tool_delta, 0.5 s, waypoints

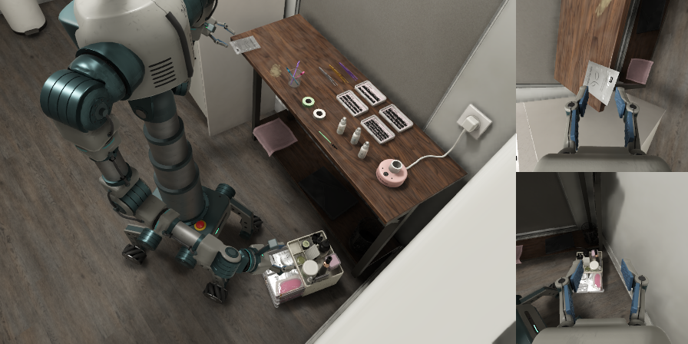R 115 1082 401, 78 56 28, 35 -1 -94, 64. L -93 951 1267, 75 64 13, -51 70 -51, 45. Base. Camera 1772, 3 84 55, 100 -3 0

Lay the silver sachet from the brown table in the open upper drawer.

R500500500500500500500 L491523507532495522493
